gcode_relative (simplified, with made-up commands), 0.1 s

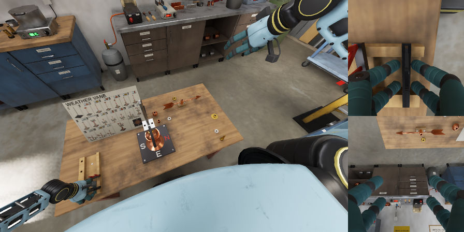R 454 -398 552, 62 0 -79, 0 100 0, 65, tips 19 -41 131, 19 41 131, -19 40 131, -19 -40 131. L 269 405 33, 0 0 -100, -100 -2 0, 14, tips 19 15 131, 19 -16 131, -19 -16 131, -19 16 131. Base. Camera 118 -24 783, 51 -18 -84, -34 -94 0

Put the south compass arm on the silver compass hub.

T1 G91 G1 X0.0 Y0.0 Z0.0 A0.0 B0.0 C0.0 S64.8
T2 G91 G1 X0.0 Y0.0 Z0.0 A0.0 B0.0 C0.0 S7.0
T2 M100 (thumb) 0.0 -2.2 0.0
T2 M100 (index) 0.0 1.6 0.0
T2 M100 (middle) 0.0 1.4 0.0
T2 M100 (ring) 0.0 -1.4 0.0
